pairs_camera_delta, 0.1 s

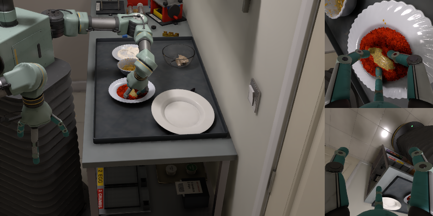R -378 105 1331, -3 81 59, -6 -59 81, 142, tips 0 -82 147, 71 41 147, -71 41 147. L -137 -77 1929, -30 41 86, 95 25 21, 47, tips 0 31 146, 28 -16 146, -28 -16 146. Base. Camera 1108, 3 -81 -59

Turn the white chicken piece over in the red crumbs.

R: position x=+1 y=+1 z=+0 rotation rx=+0.1 ry=-0.1 rz=+0.0 thumb thumb_x=+0 thumb_y=-1 thumb_z=+0 | L: position x=+0 y=+3 z=+1 rotation rx=+0.7 ry=+0.7 rz=-1.0 grip=-9 thumb thumb_x=+0 thumb_y=-5 thumb_z=+0 index index_x=-4 index_y=+2 index_z=+0 middle middle_x=+4 middle_y=+3 middle_z=+0 | base forward=+0 left=+0 turn_left=+0.0
